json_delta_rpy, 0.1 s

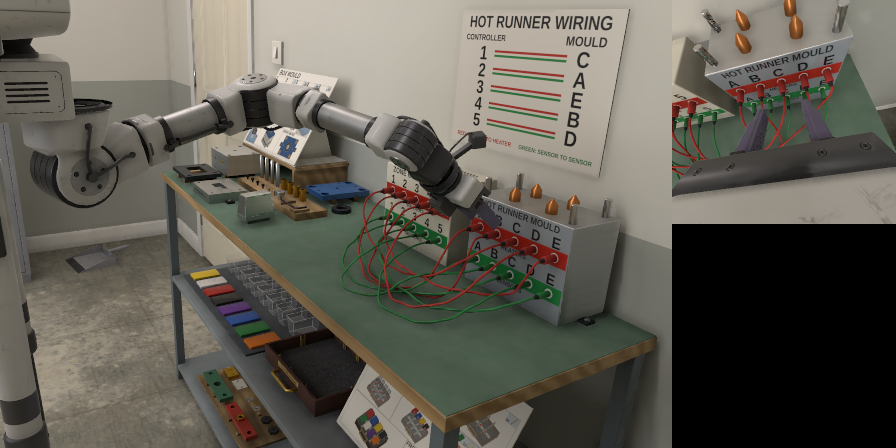R 875 -267 190, 77 1 -64, 1 -100 -1, 48. Base. Camera 147 -995 505, 48 82 -32, 87 -50 3

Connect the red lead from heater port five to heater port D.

{"arm": {"position": {"x": -15.1, "y": 16.3, "z": 4.0}, "rotation": {"roll": -0.2, "pitch": -2.4, "yaw": -0.1}, "grip": 0.74}}
